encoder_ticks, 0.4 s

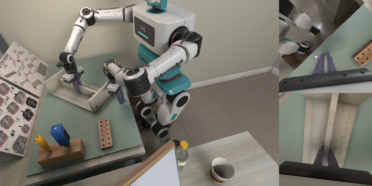R joints 94 27 -124 74 -76 61 99, 540 -204 810, 0 0 -100, -83 -55 0, 16. L joints 86 16 -109 107 85 -77 -137, 334 45 822, -8 8 -99, 75 67 -1, 12. Torso joints 377. Base. Camera 541 703 1534, -33 -65 -69, -88 48 -4
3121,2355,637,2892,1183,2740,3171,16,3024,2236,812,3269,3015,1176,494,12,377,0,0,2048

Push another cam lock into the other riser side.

3119,2360,637,2897,1181,2732,3172,0,2989,2422,803,3409,2758,1384,504,0,377,0,0,2048
